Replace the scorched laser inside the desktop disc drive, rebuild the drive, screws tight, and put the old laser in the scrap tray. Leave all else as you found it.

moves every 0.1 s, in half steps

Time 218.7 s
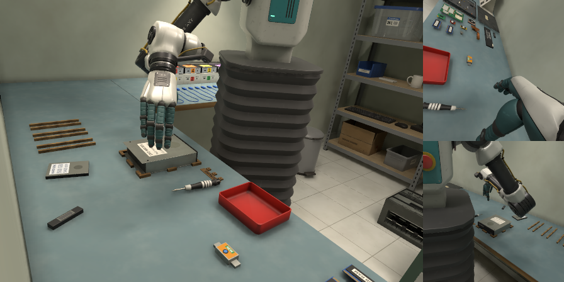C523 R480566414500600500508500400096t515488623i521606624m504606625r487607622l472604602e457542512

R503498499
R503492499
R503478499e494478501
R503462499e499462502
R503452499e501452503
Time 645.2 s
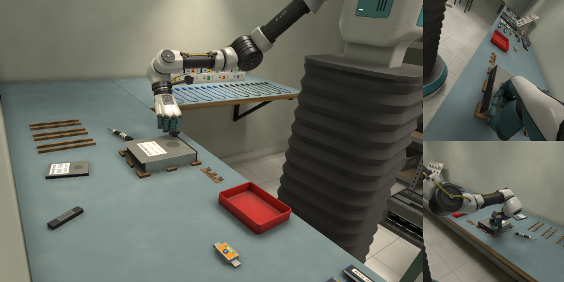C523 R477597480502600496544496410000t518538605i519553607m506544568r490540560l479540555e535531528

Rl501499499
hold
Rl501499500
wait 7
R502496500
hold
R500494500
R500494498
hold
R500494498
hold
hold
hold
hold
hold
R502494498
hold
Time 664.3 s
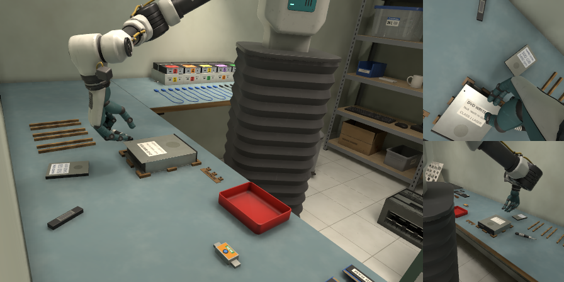C523 R450579441563565543447576464021t515529624i524564626m506565626r491540565l479539560e454512508

B498495511
hold
hold
hold
hold
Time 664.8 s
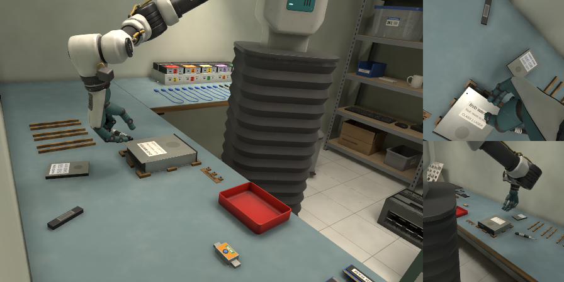C523 R451579440562565544447576463021t515529624i524564626m506565626r491540565l479539560e453512506

hold
R494524506507502489500
R493550511515504479500
R501562513518504473500
R511562514518502475500
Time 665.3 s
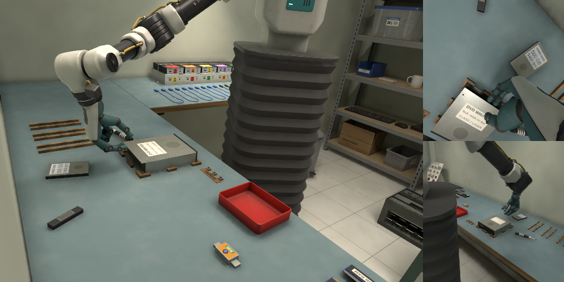C523 R449587441571552547457585471021t515529624i524564626m506565626r491540565l479539560e461520497

R519558516514500480500
R521536515
R517512513
R509498511
R504494507500500500500
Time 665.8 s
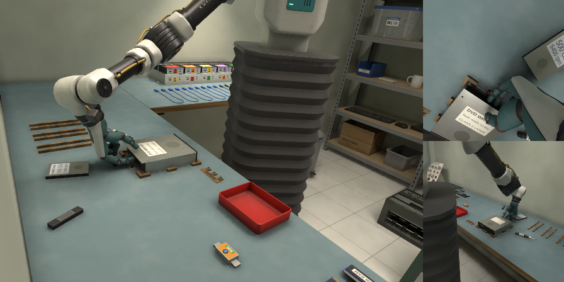C523 R453595444575542550465591476021t515529624i524564626m507565626r491540565l479539560e467524490

hold
hold
Rt500505500i500495500m500494500
Rm500495500
Rt500505500i500494500m500494500
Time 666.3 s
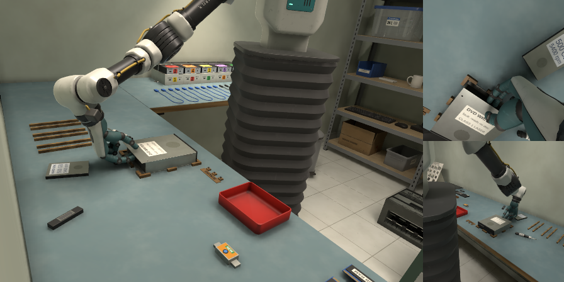C523 R453595445576542550465591476014t515532624i524561626m506561626r491540565l479539560e467524490

R503496501t500504500i500494500m500494500
Rt500504500i500494500m500494500
Rt500504500i500494500m500494500
Rt500505500i500495500m500495500
Rt500505500
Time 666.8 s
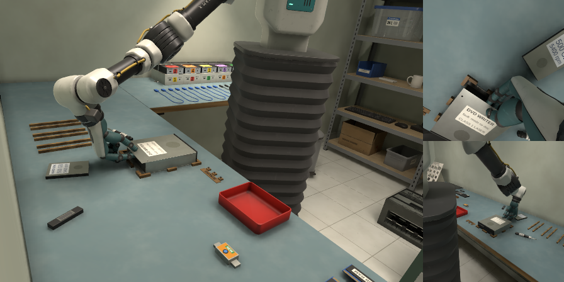C523 R453595444575542550465591476000t515538625i524553626m507553626r491540565l479539560e468524490

Rt500503498i499496498m500497498
Rt501512495i498492496m499493496r499500499l500500498
Rt502520491i497489495m499490494r500500497
Rt502522490i497489495m499490494r500500497l500500497
Rt502521491r500500497
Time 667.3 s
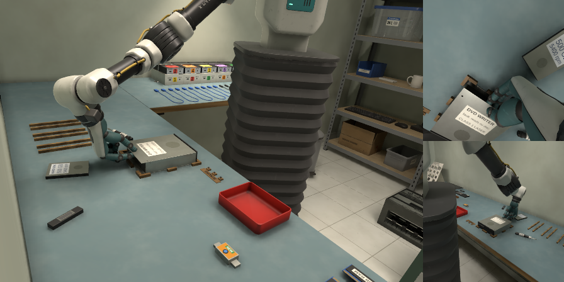C523 R453595444576542550465591476000t515540623i524551625m507551625r490540563l479539557e468524490

Rt502520492m498490495r500500497l501500497
Rr500500497
Rr500500497l501501498
Ri496489495r500501497l500500498
hold
Rl500500498
